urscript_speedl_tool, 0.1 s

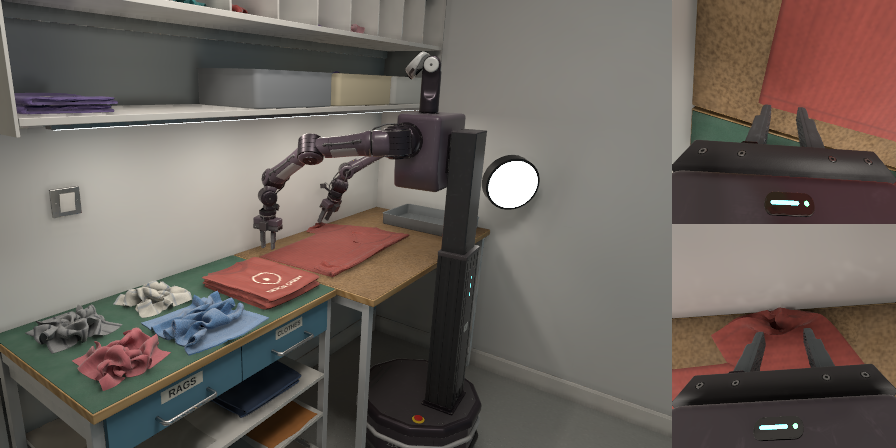R -41 667 2397, -36 89 26, 58 0 81, 49. L -258 662 1942, 0 100 3, 93 1 -36, 32. Base. Camera 1517, 1 28 96, 100 -3 0

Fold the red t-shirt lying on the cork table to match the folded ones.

speedl(in_tool([0.026, 0.001, 0.029, 0.02, 0.08, 0.02]), a=5) # right
rq_move(141) # right
speedl(in_tool([-0.005, -0.025, 0.019, -0.07, -0.06, 0.61]), a=5) # left
rq_move(180) # left
set_base([0.000, 0.000, 0.00])
